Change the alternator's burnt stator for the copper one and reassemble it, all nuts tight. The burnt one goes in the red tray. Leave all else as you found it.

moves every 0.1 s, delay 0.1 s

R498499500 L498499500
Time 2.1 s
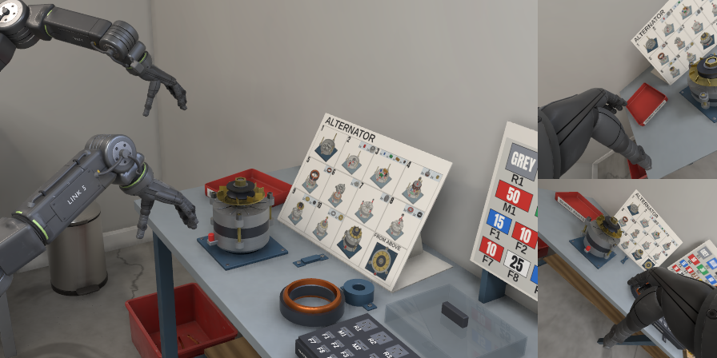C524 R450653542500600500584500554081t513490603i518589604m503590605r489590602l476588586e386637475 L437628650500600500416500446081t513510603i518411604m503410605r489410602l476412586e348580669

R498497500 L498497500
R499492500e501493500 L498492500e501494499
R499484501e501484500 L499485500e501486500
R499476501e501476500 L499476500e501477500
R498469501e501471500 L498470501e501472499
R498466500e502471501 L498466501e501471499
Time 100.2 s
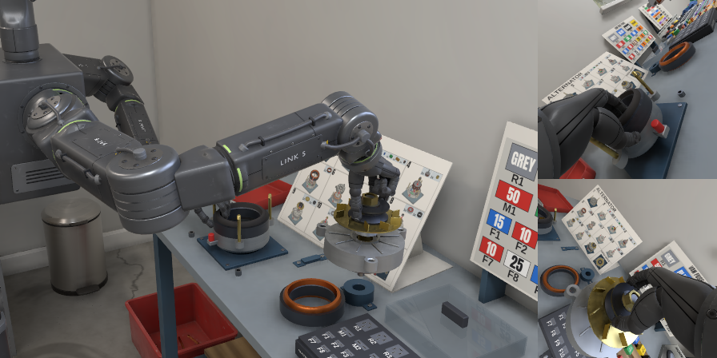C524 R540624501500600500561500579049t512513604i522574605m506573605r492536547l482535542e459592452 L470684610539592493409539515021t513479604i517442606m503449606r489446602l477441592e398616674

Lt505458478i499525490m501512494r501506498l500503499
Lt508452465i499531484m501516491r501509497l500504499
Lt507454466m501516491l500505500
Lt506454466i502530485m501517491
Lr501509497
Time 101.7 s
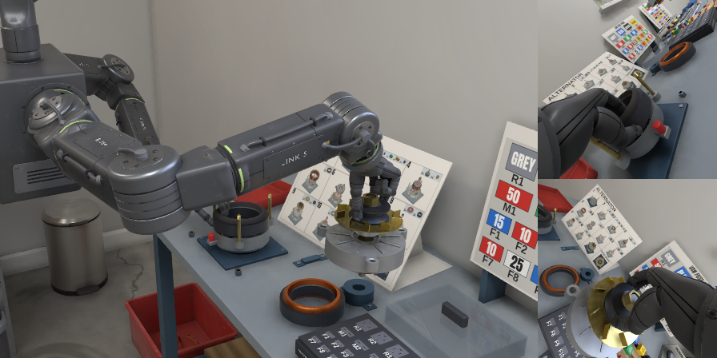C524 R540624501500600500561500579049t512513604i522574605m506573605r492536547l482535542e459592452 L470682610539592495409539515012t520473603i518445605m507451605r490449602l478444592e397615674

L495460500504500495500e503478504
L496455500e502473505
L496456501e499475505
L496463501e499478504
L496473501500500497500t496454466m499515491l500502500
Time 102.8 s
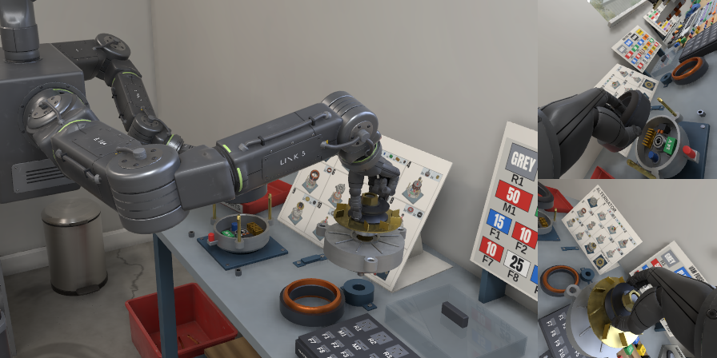C524 R540624501500600500561500579049t512513604i522574605m506573605r492536547l482535542e459592452 L469662610542591498411542517012t518474604i516445605m500452605r489450602l478446592e397602677

L494496515
L492496528
L491496539e468491512
L489496551e457489514
L488496559e451489513
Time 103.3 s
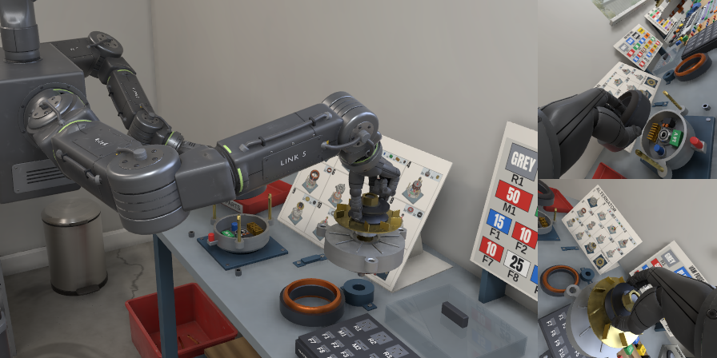C524 R540624501500600500561500579049t512513604i522574605m506573605r492536547l482535542e459592452 L469662617542591498411542517012t518474604i516445605m500452605r489450602l478446592e390601680

L487496564e449491510
L487496566e451492507
L489497566
L493499567m504515491r502508497l499502500
L499504566
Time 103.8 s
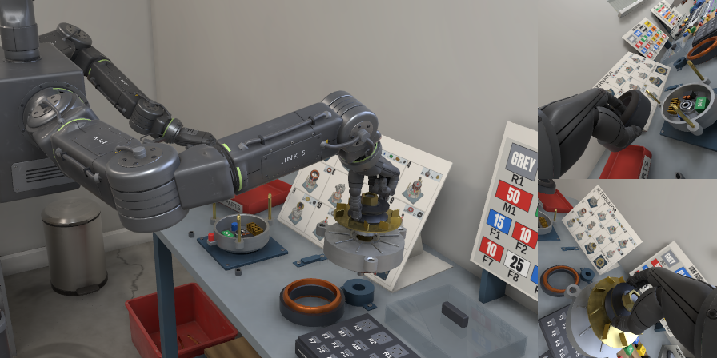C524 R539624502500600500561500579049t512513604i522574605m506573605r492536547l482535542e459592452 L465662642542591498411542517012t518474604i516445605m500452605r489450602l478446592e369597684

L505507565500499499500
L512512562l499504499
L517515560500499499500
L519520554
L519524548500499498500
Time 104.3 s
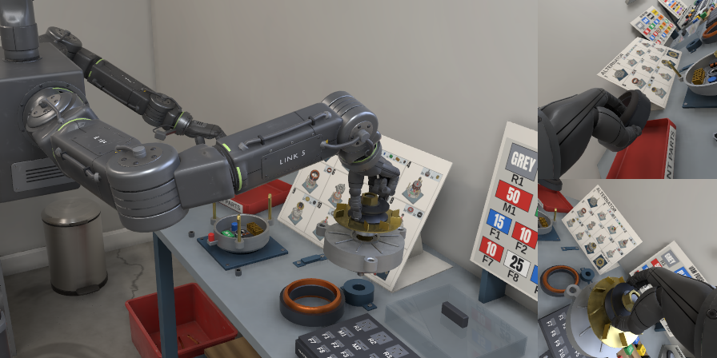C524 R540624502500600500561500579049t512513604i522574605m506573605r492536547l482535542e459592452 L469667669541591497410541516012t519474604i516445605m503452605r490450602l477446592e365600684

L514529536
L508532524500499498500
L503528512500499498500
L500521504
L498510500
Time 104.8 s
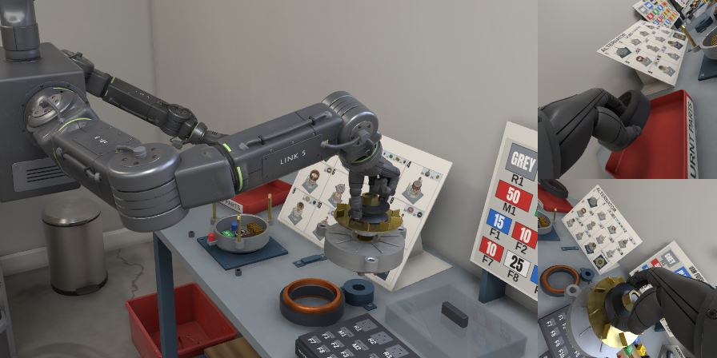C524 R540624502500600500561500579049t512513604i522574605m506573605r492536547l482535542e459592451 L476680683540591497410540516012t519474604i516445605m503452605r490450602l477446592e372614682

hold
hold
L497496500
hold
hold
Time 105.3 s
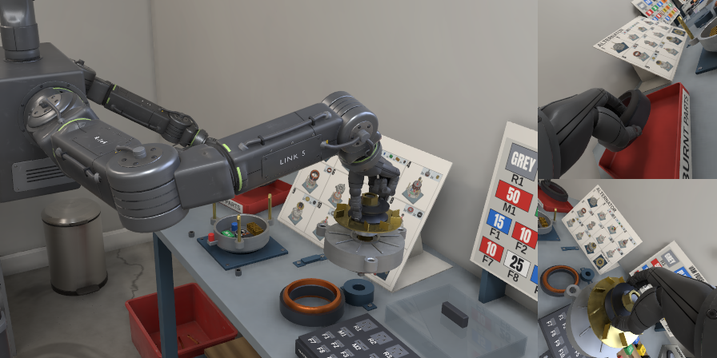C524 R539624501500600500561500579049t512513604i522574605m506573605r492536547l482535542e459592451 L476684683540591497410540515012t519474604i516445605m503452605r490450602l477446592e373617680

L496503500
L495510499
L494519499
L495522500
L496520500
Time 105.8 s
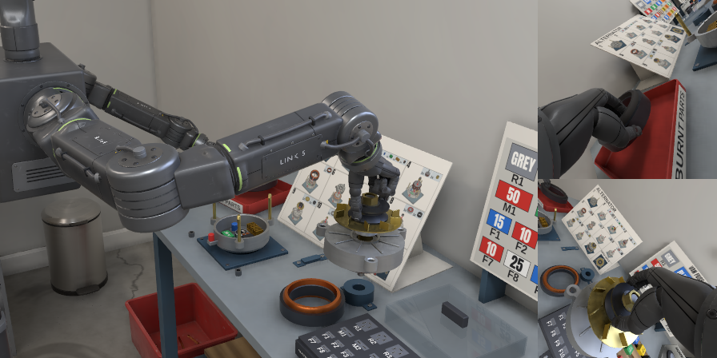C524 R540624501500600500561500579049t512513604i522574605m506573605r492536547l482535542e459592451 L476688683541591497410541515012t519474604i516445605m503452605r490450602l477446592e373621679

L496515500
L496507500
L497504500t498459475i500525489m501511494r501506497l499502500
L497500500t496485495i501509497m501504498r500502499l500501500
Lt500501500i500499500m500499500r500499500l500499500
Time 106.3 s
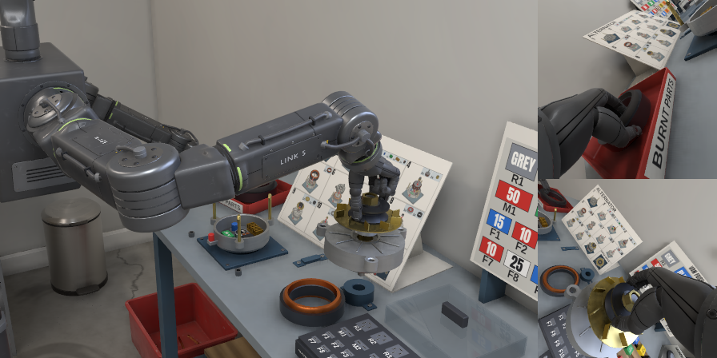C524 R540624502500600500561500579049t512513604i522574605m506573605r492536547l482535542e459592451 L476696683541591497410541515013t519474604i517445605m502452605r490450602l477446592e374627677

Lt499501500m500499500r500499500
Lt499501500i499499500m500498500r500498500l499498500
Lt499501500i500498500m500498500r500498500l499497500
Lt498504500i500495500m500493500r500494500l499495500
Lt496506500i501493499m500492500r500493500l500495500
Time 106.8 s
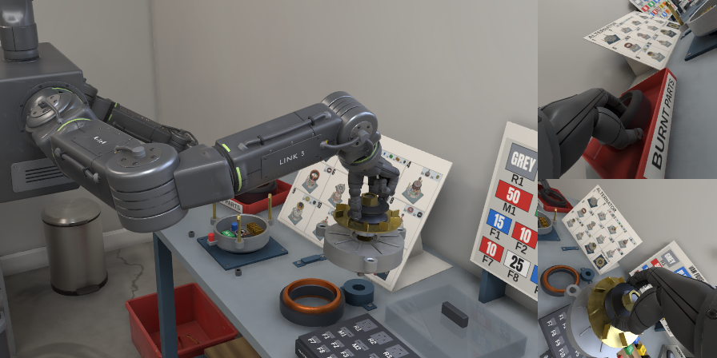C524 R539624501500600500561500579049t512513604i522574605m506573605r492536547l482535542e459592452 L476695683542591497410542515019t519477604i516442606m503449606r490447602l477444592e374628676

Lt495504500i501496499
Lt496501501i501500500l500498500
Lt497499500i501504500
hold
Lt499499500i500503500m501500500
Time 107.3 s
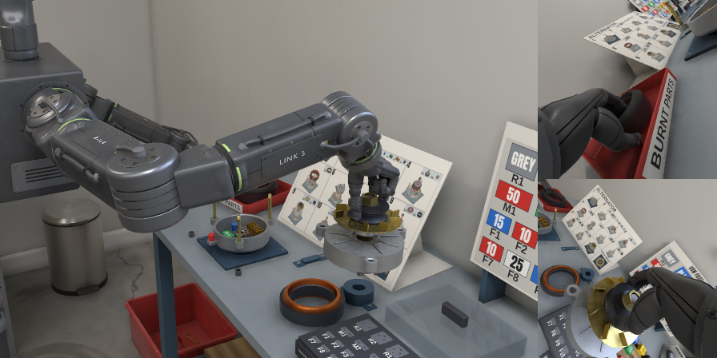C524 R539624501500600500561500579049t512513604i522574605m506573605r492536547l482535542e459592452 L476696683542591497410542515029t514481605i518438605m503441606r490441602l477439592e374628676

hold
hold
L497490501
L497480501
L497465501i500501500
L497454501
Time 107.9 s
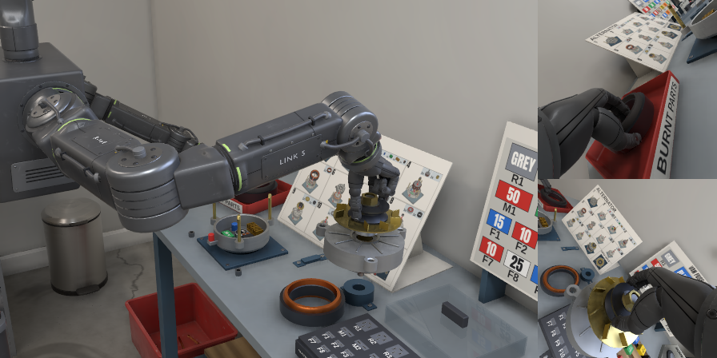C524 R539624501500600500561500579049t512513604i522574605m506573605r492536547l482535542e459592452 L476692683542591497410542515028t513481605i518441605m504441606r490440602l477438592e374626677

L498442499
L498436496500500500500t500502500i500497500m500497500r500497500l500498500
L500435485t500503500i500496500m500496500l500497500
L503441472
L506456456
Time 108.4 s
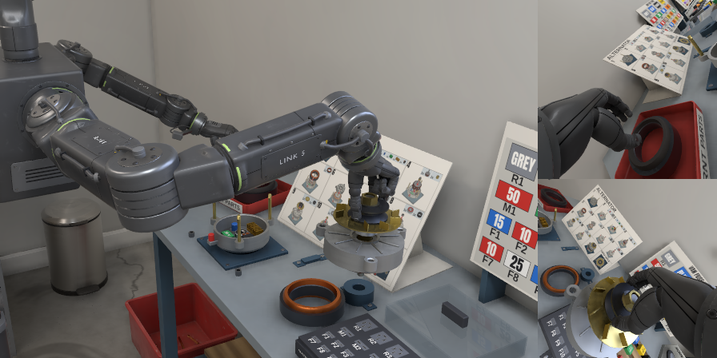C524 R539624501500600500561500579049t512513604i522574605m506573605r492536547l482535542e459592452 L477669680542591498410542515032t513483605i518438605m504438606r490438602l477436592e371607683

L509471444r500499500
L510485436499500501500e536469494
L512493433e543477491
L512497432e546484488
L512499432499501500500e545493487
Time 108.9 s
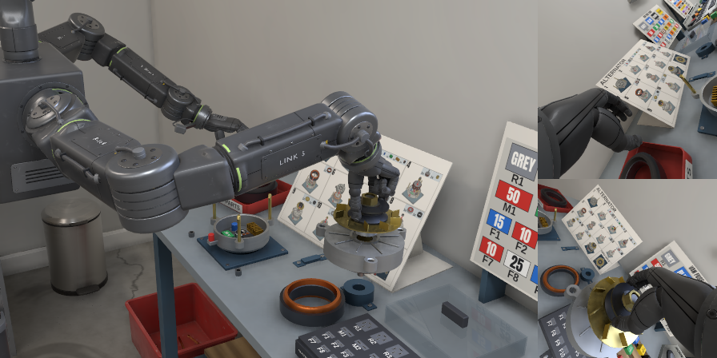C524 R539624501500600500561500579049t512513604i522574605m506573605r492536547l482535542e459592452 L483659656541591498410541515034t513484605i518437605m504437606r490437602l477436592e381590683

L512499431
L512499431499501500500
L512499431
L512499431e553501471
L512499431499500500500e553500467
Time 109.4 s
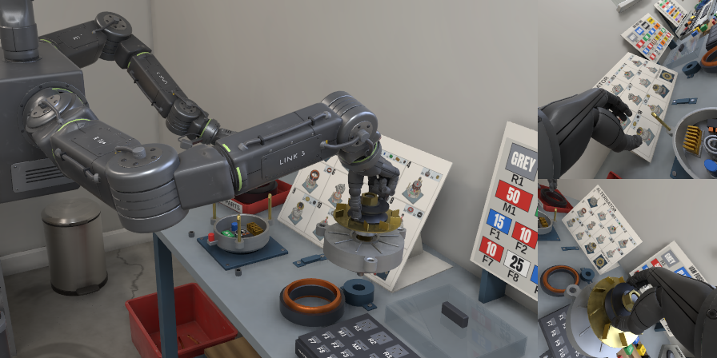C524 R539624501500600500561500579049t512513604i522574605m506573605r492536547l482535542e459592452 L489659627541591497410541515034t513484605i518437605m504437606r490437602l477436592e399589676

L512498431e553500461
L512498431e550502459
L512498431499501500500e548505454
L512498431e543514454
Re505497503 L511499431e536527457
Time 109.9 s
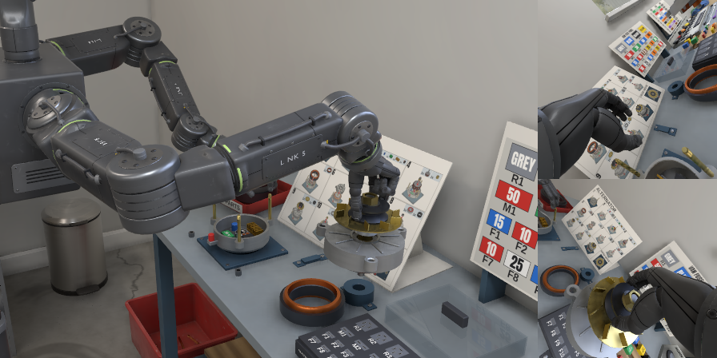C524 R540624501500600500561500579049t512513604i522574605m506573605r492536547l482535542e459592452 L496659598540592496410540515034t513484605i518437605m504437606r490437602l477436592e420589661

L512498431499500500500e532533455
L512498431e530528451
L512498431499500500500
L512499431e524528443
L512500432e517538444
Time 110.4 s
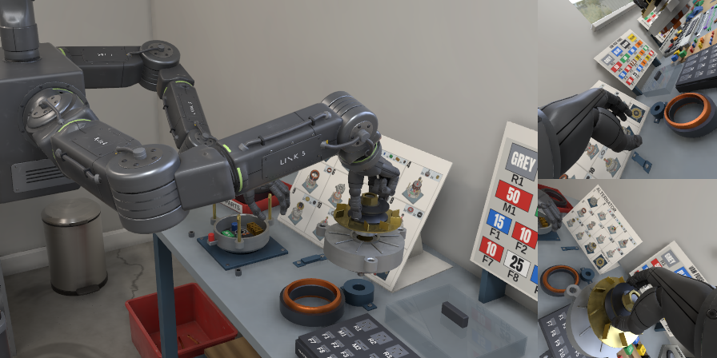C524 R539624501500600500561500579049t512513604i522574605m506573605r492536547l482535542e459592452 L502660569539592495409539515034t513484605i518437605m504437606r490437602l477436592e434599642

L511504436e509550446
L509517447499501500500e500558450
L506531460e491563456
L502542477499500499500e483562466
L499548490e479557474
